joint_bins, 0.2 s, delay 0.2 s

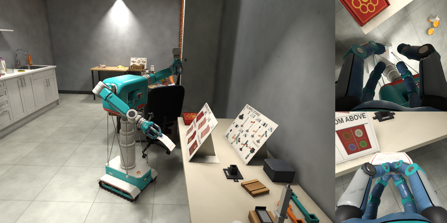R joints 96 77 -121 72 -110 -4 3, 688 -523 159, 90 8 -43, -25 -73 -64, 0, tips 0 -6 122, 6 0 122, 0 6 123, -6 0 122. L joints 98 68 -37 97 -68 103 17, 431 217 423, 29 -37 -88, 61 -64 47, 30, tips 0 22 123, 22 0 123, 0 -22 123, -21 0 123. Torso joints 387. Base. Camera 1247 -1497 700, -44 84 -32, 88 48 3

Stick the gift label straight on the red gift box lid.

114 134 155 135 129 141 114 0 128 128 128 128 128 128 128 128 129 128 128 128 125 129 129 130 127 126 125 61 128 128 128 128 128 128 128 128 128 128 128 128 128 128 128 128
